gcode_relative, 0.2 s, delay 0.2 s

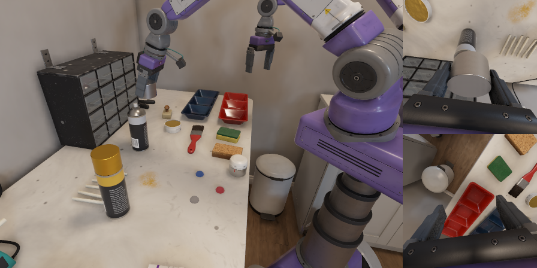R 487 13 1031, 0 0 -100, 0 100 0, 94. L 547 479 999, 25 23 -94, -66 75 1, 68. Camera -179 731 1267, 72 -48 -51, -54 -84 3

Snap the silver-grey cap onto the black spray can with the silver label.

T2 G91 G1 X11.3 Y6.3 Z-19.0 A-0.1 B0.0 C-3.7 S58.2
